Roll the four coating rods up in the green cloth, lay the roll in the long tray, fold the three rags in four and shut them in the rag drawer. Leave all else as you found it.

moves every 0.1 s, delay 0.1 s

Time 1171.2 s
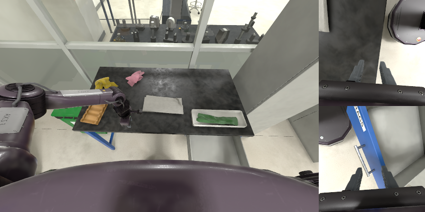C560 R595706224501589545532457585044e622583225 L449689327500600500497500400036e400574293 E500558

R491481514494515506500
R490481517495516505503
R489482520495516505500
R487483524495516505500
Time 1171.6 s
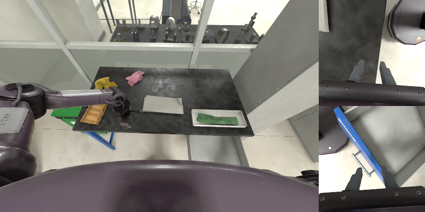C560 R592697231503593536554469578044e626571230 L449689327500600500497500400036e400574293 E500558

R485483526495516505500
R483485528495516505500
R481487531495516505500
R480488533494516505500
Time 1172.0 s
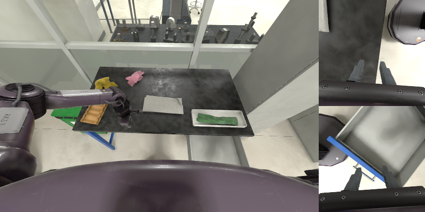C560 R586690243503596527574479564047e628561232 L449689327500600500497500400036e401574293 E500558

R479490535494516505500
R480492534495515505503
R481495531495514504500
R484496526496511503500
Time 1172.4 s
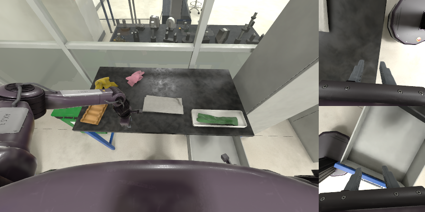C560 R576685260501598518590491543047e628560235 L449689327500600500497500400036e401574293 E500558

R489498517497507502500
R494499508498504501500
hold
hold
